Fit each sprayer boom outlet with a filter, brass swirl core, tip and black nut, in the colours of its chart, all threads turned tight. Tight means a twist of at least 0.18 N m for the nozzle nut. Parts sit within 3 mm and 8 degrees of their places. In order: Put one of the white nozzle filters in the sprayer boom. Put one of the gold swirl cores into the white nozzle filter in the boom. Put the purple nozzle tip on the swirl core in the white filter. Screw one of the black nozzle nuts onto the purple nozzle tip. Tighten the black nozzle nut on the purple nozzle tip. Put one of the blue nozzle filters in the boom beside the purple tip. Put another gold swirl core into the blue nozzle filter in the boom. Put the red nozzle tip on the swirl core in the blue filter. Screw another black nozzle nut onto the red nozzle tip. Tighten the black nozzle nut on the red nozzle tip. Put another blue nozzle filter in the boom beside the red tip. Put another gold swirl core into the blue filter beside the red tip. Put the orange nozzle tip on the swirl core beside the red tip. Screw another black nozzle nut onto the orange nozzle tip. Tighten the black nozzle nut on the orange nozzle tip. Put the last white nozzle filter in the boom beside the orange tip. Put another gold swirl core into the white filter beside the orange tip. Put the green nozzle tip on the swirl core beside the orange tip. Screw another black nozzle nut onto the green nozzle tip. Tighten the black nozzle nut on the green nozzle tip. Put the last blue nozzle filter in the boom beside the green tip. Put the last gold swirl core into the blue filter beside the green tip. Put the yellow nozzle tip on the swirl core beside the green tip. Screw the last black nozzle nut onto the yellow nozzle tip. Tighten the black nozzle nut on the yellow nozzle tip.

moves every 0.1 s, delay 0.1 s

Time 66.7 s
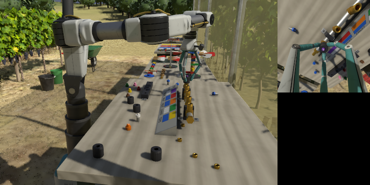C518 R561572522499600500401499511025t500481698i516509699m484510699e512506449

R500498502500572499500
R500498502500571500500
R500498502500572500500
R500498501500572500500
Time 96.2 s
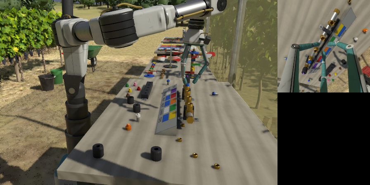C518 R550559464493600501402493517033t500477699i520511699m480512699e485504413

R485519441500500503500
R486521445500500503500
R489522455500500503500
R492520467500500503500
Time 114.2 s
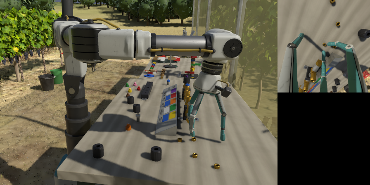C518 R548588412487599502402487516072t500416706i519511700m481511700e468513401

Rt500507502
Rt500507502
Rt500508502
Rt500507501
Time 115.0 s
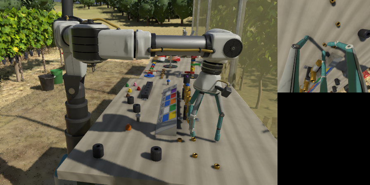C518 R548588412487599502402487516062t500431709i519511700m481511700e468513401

Rt500498499
Rt500498499
Rt500506501
hold
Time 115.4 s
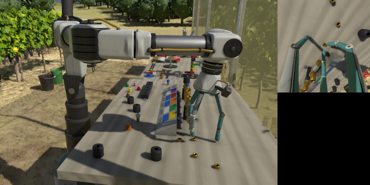C518 R548588412487599502402487516063t500431709i519511700m481511700e468513401

Rt500506501
hold
Rt500502500
hold
Rt500501500
Rt500501500
hold
Rt500501500
Rt500501500
Rt500498499
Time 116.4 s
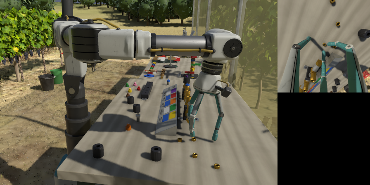C518 R548588412487599502402487516057t500439710i519511700m481511700e468513401

hold
hold
Rt500505500
hold
Rt500506501
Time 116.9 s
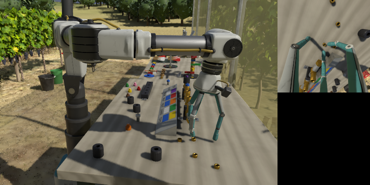C518 R548588412487599502402487516058t500437709i519511700m481511700e468513401

Rt500505500
hold
Rt500501500
Rt500502500
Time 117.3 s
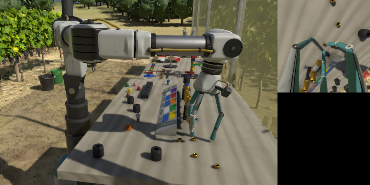C518 R548588412487599502402487516052t500447709i519511700m481511700e468513401

hold
Rt500502500
Rt500501500
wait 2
Rt500498499
hold
Rt500502500
Rt500505500
hold
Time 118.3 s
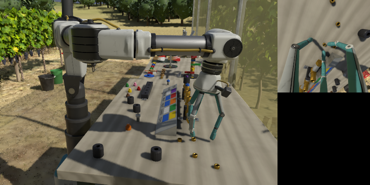C518 R548588412487599502402487516052t500447709i519511700m481511700e468513401

hold
Rt500502500
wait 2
Rt500498499
hold
Rt500502500
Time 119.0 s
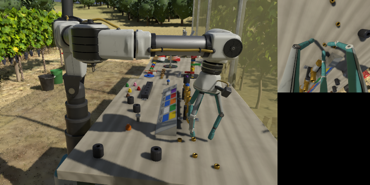C518 R548588412487599502402487516048t500453709i519511700m481511700e468513401

Rt500505500
hold
hold
Rt500501499
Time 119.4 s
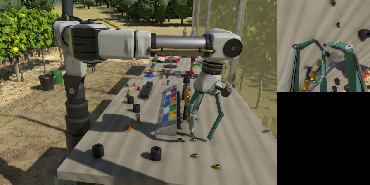C518 R548588412487599502402487516045t500456708i519511700m481511700e468513401

Rt500501499
Rt500502499
Rt500503500
Rt500504500
Rt500503499
hold
Rt500501499
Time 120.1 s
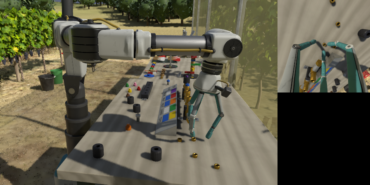C518 R548588412487599502402487516042t500461706i519511700m481511700e468513401

Rt500503499
hold
Rt500503499
Rt500503499
Rt500503499
Rt500503499
Rt500503499
Rt500503499
Rt500503499
Rt500503499
Rt500503499
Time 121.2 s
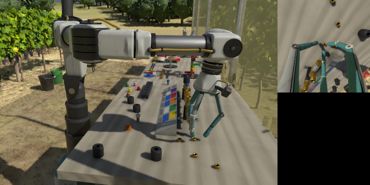C518 R548588412487599502402487516035t500471703i519511700m481511700e468513401

hold
Rt500502499
Rt500502499
R499499501500499499500t500510498i497498500m503498500
R497499501499497496500t500509497i496498499m504498499
R494500501499495493500t500511496i492495497m509495497
R492500502498494490500t500502500i499500500m501500500
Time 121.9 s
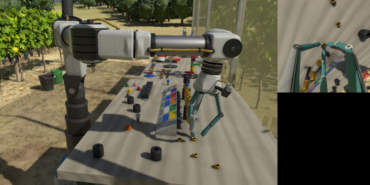C518 R548588412488599502402488515025t500481700i517510699m483509700e467513400

R492502502499493489500t500504500i496498499m504498499
R494510502499495492500t500498502i502501502m497502502
R496518501t500498500m499501501
R498517501
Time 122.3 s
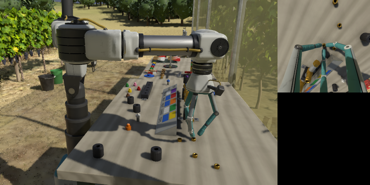C518 R546589412499600500400499509016t500486699i513508698m487507699e459513397

hold
hold
hold
R498500501500499500500t500502500i497499500m503498500
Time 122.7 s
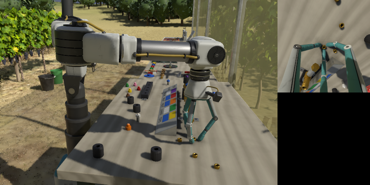C518 R546594412500600500400500508021t500483699i515508700m486508700e458514397

R498500501500498500500t500504500i495498500m504497500
Rt500504500m505497500
Rt500504500i495497500m505497500
Rt500504500i495497500m505498500
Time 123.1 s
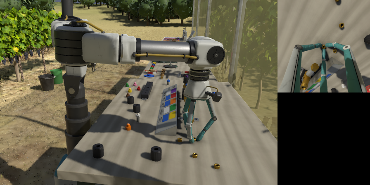C518 R546594412500600500400500507015t500486699i512507700m488506700e458514397

Rt500500501i499499499m501500499
Rt500504498i494497497m507497497
Rt500508497i489494495m512494495
R499495501t500510496i487493495m513492495
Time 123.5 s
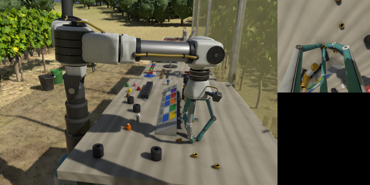C518 R546594412500600500400500506012t500487700i511506699m490506699e458514397

R499485501t500508498i488494496m512493496
R500471504500497500500t500506498i489494496m511494496
R500458510500493500500i490495496m510495496
R501452521500488500500
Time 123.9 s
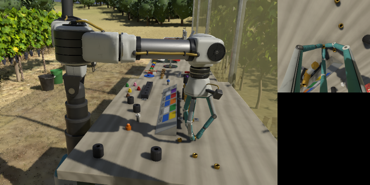C518 R546591412500600500400500506010t500489699i510506699m490505699e458514396

R503452535500484500500i490495497
R505457547500482500500t500505498m510496497
R506463555500481500500i491496497
R507468560500481500500e528491513
